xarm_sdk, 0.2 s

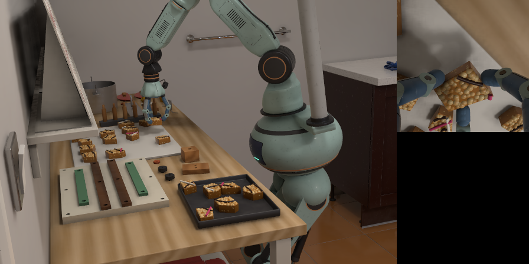R 405 -227 921, 0 0 -100, -33 94 0, 48, tips 0 -32 147, 28 16 146, -27 16 147. Base. Camera 566 1704 1418, -16 -95 -28, -98 19 -6
arm.set_servo_cartesian([404.9, -227.3, 920.9, -179.8, 0.0, -160.6])
arm.set_gripper_position(289)
arm.move_thumb(0.0, -32.2, 146.6)
arm.move_index(28.0, 15.9, 146.3)
arm.move_middle(-27.5, 16.2, 146.9)
base.move(0.0, 0.0, 0.0)

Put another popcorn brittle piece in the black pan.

arm.set_servo_cartesian([389.2, -172.1, 926.7, -180.0, 0.1, -175.2])
arm.set_gripper_position(202)
arm.move_thumb(0.0, -29.3, 145.8)
arm.move_index(25.1, 14.4, 145.8)
arm.move_middle(-23.5, 13.8, 146.1)
base.move(-0.1, -0.1, 0.0)
